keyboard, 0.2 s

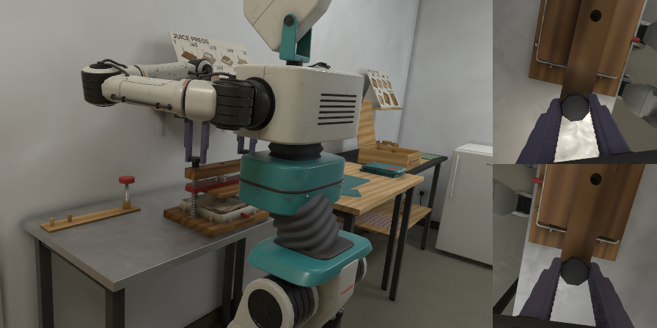R 16 234 1294, 0 100 0, -82 0 57, 36. L -134 234 1111, 0 100 0, 95 0 -31, 36. Base. Camera 450, 2 21 98, 100 -7 0

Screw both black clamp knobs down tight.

R> f1 q7 z13 L> f2 q7 z13
